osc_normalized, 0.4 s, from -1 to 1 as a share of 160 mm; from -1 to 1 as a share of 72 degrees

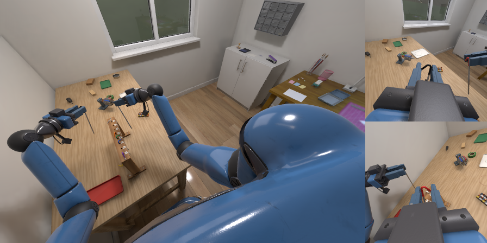R 690 -29 1112, 58 73 -36, 67 -68 -31, 26. L 726 147 1122, 75 -60 -28, -63 -77 -6, 26. Base. Head -33 50. Camera 95 -42 1537, 54 -35 -77, -54 -84 0

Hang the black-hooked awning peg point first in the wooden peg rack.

[0.000, 0.000, 0.000, 0.000, 0.000, 0.000, 1.00, -0.243, -0.247, 0.255, -0.154, -0.077, -0.075, 0.99, 0.000, 0.000, 0.000, 0.000, 0.000]
